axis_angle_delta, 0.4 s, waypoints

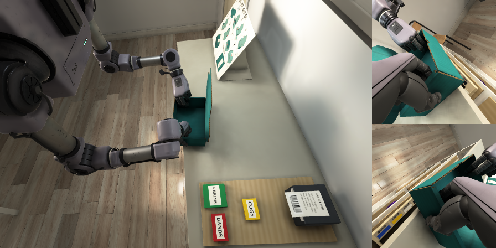R 354 -102 829, 36 -19 -91, -12 96 -25, 3, tips 16 36 124, 21 57 124, 5 53 122, -12 43 56, -28 40 50. L 368 121 839, 34 -8 -94, 10 99 -5, 9, tips 15 -37 122, 22 -61 123, 5 -61 122, -12 -43 56, -28 -40 51. Base. Camera 389 -488 1559, -3 55 -83, 100 -6 -8

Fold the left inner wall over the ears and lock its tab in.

right position: -0.3 -0.3 -1.0; rotation: -0.60 0.74 0.31 0.9; gripper: 0.0; thumb: 0.3 3.3 -1.6; index: -0.1 -1.4 -0.6; middle: 0.0 -0.9 -0.5; ring: 0.0 0.0 0.0; little: 0.0 0.0 0.0
left position: -0.2 0.1 -1.8; rotation: 1.00 0.01 0.05 5.7; gripper: 0.0; thumb: 0.1 -1.2 -0.4; index: 0.0 0.5 -0.2; middle: 0.0 0.8 -0.2; ring: 0.0 0.0 0.0; little: 0.0 0.0 0.0
base: 0.0 0.0 0.0
